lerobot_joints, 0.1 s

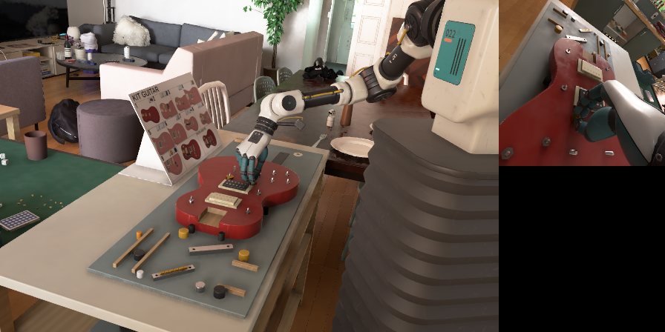R joints -19 52 106 71 -52 -39, 341 -378 70, -1 -1 -100, 73 68 -1, 7, tips 14 38 123, 23 58 124, 7 60 125, -10 41 59, -21 40 54. Torso joints 444. Base. Camera 611 739 604, -20 -90 -40, -98 18 9
{"j1.pos": -18.5, "j2.pos": 52.1, "j3.pos": 106.1, "j4.pos": 71.4, "j5.pos": -51.6, "j6.pos": -39.4, "grip.pos": 7, "thumb_x.pos": 14.2, "thumb_y.pos": 37.5, "thumb_z.pos": 122.6, "index_x.pos": 23.3, "index_y.pos": 58.4, "index_z.pos": 124.4, "middle_x.pos": 6.6, "middle_y.pos": 59.9, "middle_z.pos": 124.9, "ring_x.pos": -9.6, "ring_y.pos": 41.0, "ring_z.pos": 59.3, "little_x.pos": -21.4, "little_y.pos": 40.3, "little_z.pos": 53.8, "t1.pos": 444.2, "forward.pos": 0.0, "left.pos": 0.0, "turn_left.pos": 0.0}

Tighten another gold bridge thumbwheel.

{"j1.pos": -24.6, "j2.pos": 48.1, "j3.pos": 111.1, "j4.pos": 48.7, "j5.pos": -43.8, "j6.pos": -9.4, "grip.pos": 0, "thumb_x.pos": 16.2, "thumb_y.pos": 42.6, "thumb_z.pos": 121.6, "index_x.pos": 23.2, "index_y.pos": 55.4, "index_z.pos": 123.3, "middle_x.pos": 5.5, "middle_y.pos": 54.8, "middle_z.pos": 122.8, "ring_x.pos": -9.7, "ring_y.pos": 41.1, "ring_z.pos": 58.8, "little_x.pos": -21.1, "little_y.pos": 40.0, "little_z.pos": 54.4, "t1.pos": 444.0, "forward.pos": -0.1, "left.pos": 0.0, "turn_left.pos": 0.0}
